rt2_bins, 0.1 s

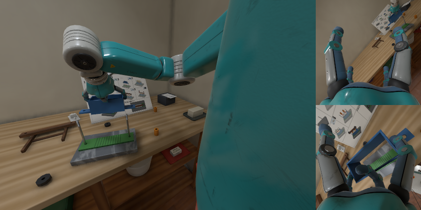R 489 -318 219, 48 -46 -75, -53 53 -66, 59, tips 0 -90 113, 64 0 122, 0 -17 79, -64 0 122. L 344 318 389, 59 -80 -7, -80 -60 5, 126, tips 0 73 123, 73 0 123, 0 -73 123, -73 0 123. Base. Head -60 23. Camera 122 -80 361, 46 -80 -40, -87 -50 0

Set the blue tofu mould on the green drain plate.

0 130 135 126 128 128 128 136 128 128 128 128 128 128 128 128 128 128 128 128 128 128 128 128 128 128 0 128 128 128 128 128 128 128 128 128 128 128 128 128 128 128 128 128
